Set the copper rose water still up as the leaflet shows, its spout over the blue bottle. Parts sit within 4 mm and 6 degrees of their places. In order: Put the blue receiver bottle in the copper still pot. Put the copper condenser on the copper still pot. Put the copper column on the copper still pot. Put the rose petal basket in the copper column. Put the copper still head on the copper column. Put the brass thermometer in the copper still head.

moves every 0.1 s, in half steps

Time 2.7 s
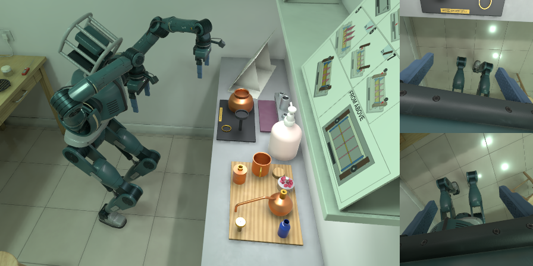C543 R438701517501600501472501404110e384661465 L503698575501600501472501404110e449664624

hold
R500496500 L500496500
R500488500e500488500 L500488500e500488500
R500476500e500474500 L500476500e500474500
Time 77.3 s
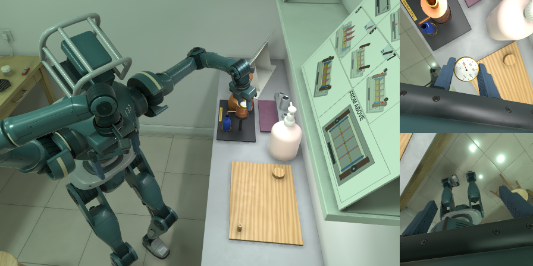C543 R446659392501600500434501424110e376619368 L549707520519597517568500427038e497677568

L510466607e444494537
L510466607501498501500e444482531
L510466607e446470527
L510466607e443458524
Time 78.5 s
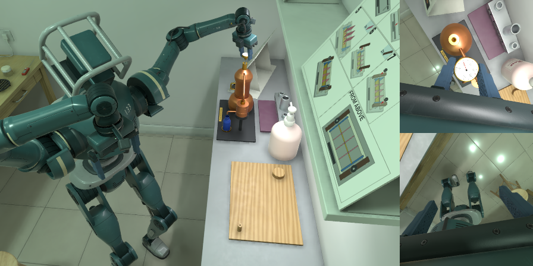C543 R446659392501600500434501424110e376619368 L555685588518597517569500427038e474658577

L508492578
L507508556
L504520534
L501516516
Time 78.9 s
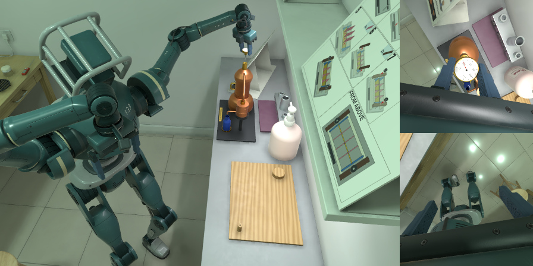C543 R446659392501600500434501424110e376619368 L557687598518597518569500427038e476658576

hold
L500500500
hold
L501502499
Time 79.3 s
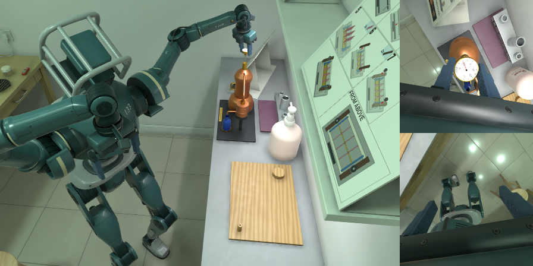C543 R446659392501600500434501424110e376619368 L557688598519597518569500427038e476658576

L501506499
L500508497
L500510497
L500512500500498500500
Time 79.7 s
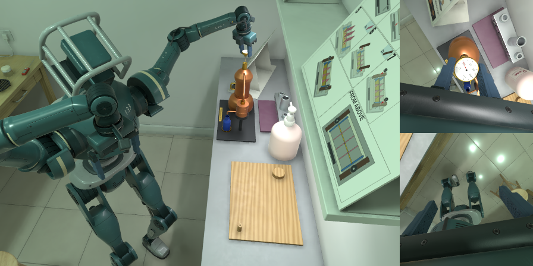C543 R446659392501600500434501424110e376619368 L557689598519597518569500427038e476659577

L500512500
L500512500
L500512500
L500512500
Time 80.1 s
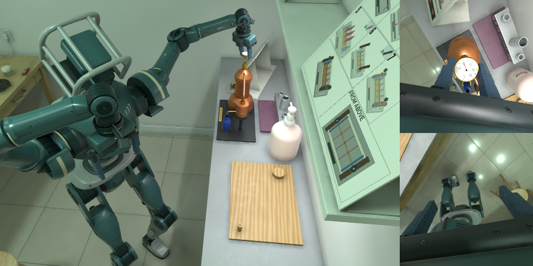C543 R446659392501600500434501424110e376619368 L557692598518597518569500428038e475660577

L500512500
L500512500
L500512500
L500512500
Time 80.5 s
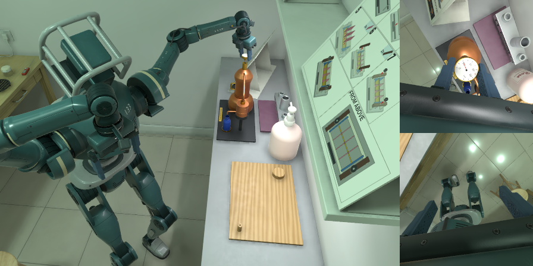C543 R446659392501600500434501424110e376619368 L557694598518597518569500428038e474660577

L500512500
L500510500
L499510499
L499512499
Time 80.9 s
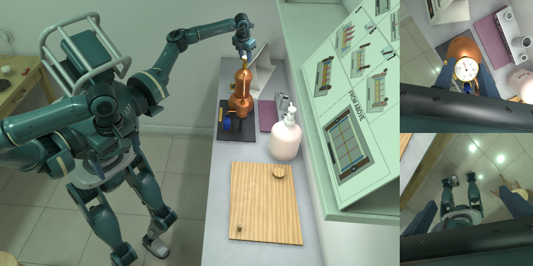C543 R446659392501600500434501424110e376619368 L557697598518597518569500428038e474661578

L500512500
L500512500
L500510500
hold
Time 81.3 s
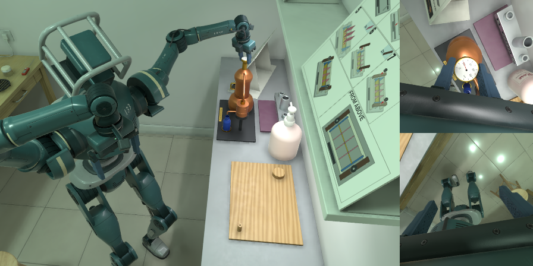C543 R446659392501600500434501424110e376619368 L557699598519597518569500428038e473661578

hold
L501500501500500500500
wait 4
L500502500500500500524
hold
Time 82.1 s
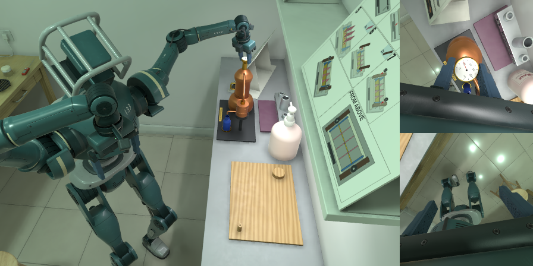C543 R446659392501600500434501424110e376619368 L557699598519597518569500428044e473661578

hold
hold
hold
hold
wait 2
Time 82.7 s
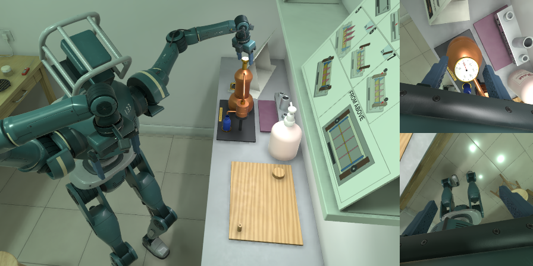C543 R446659392501600500434501424110e376619368 L557699598519597518569500428062e473661578

L499480499
L497458497
L486440488
L472436474
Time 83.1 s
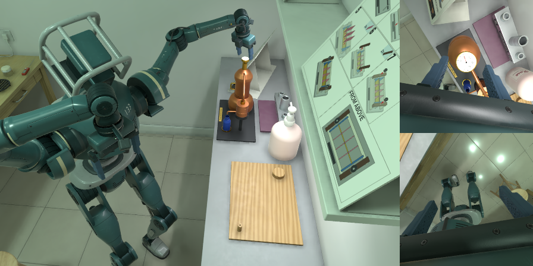C543 R446659392501600500434501424110e376619368 L555690596519597518569500428062e473659577

L450454456
L436478444e441494512
L438494446499500501500e444504513
L447500453e454504509
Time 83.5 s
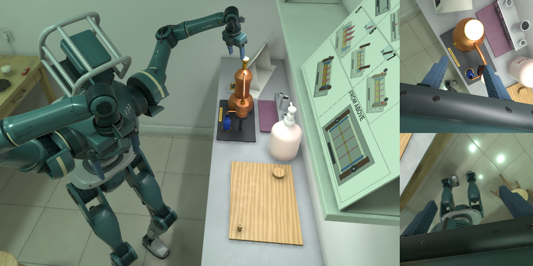C543 R446659392501600500434501424110e376619368 L543685586519596519569500428062e462657579

L462502464e467504505
L473500476
L486500488
hold
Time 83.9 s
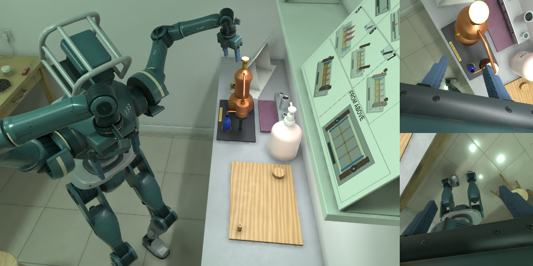C543 R446659392501600500434501424110e376619368 L538685582519597518569500428062e457657580

hold
hold
E508500
E530500
E562500
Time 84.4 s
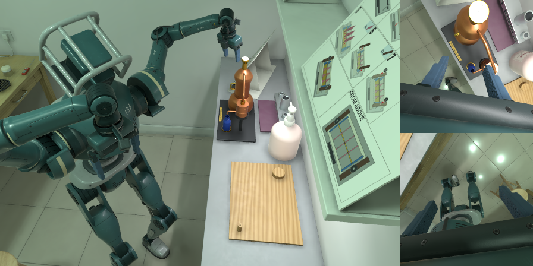C543 R446659392501600500434501424110e376619368 L538685582518597518569500428062e457657580

E597500
E624500
E639500
E638500
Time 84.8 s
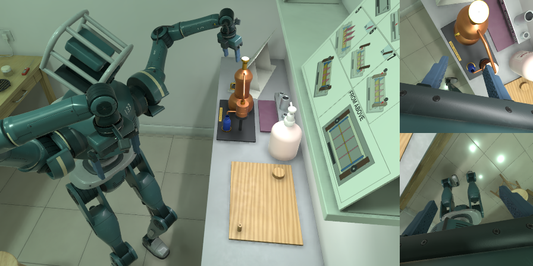C543 R446659392501600500434501424110e376619368 L538685582518597518569500428062e457657580

E623500
E595500
E558500
hold
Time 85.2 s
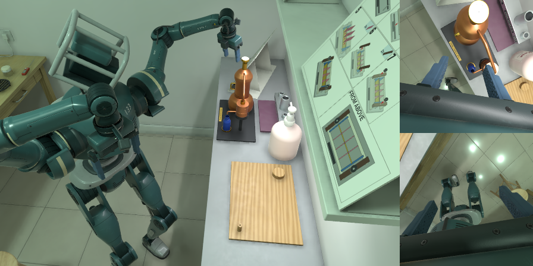C543 R446659392501600500434501424110e376619368 L538685582518597518569500428062e457657580

hold
hold
hold
hold
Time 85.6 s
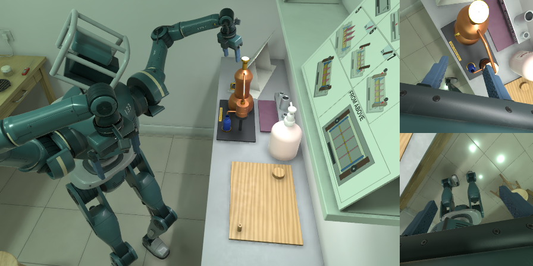C543 R446659392501600500434501424110e376619368 L538685582518597518569500428062e457657580

hold
hold
hold
hold
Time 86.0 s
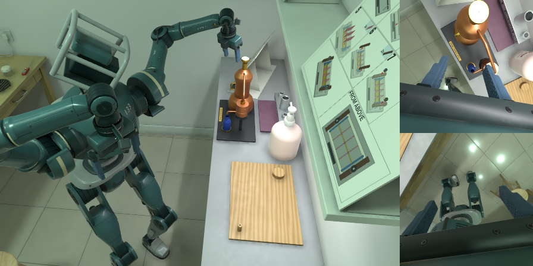C543 R446659392501600500434501424110e376619368 L538685582518597518569500428062e457657580

done
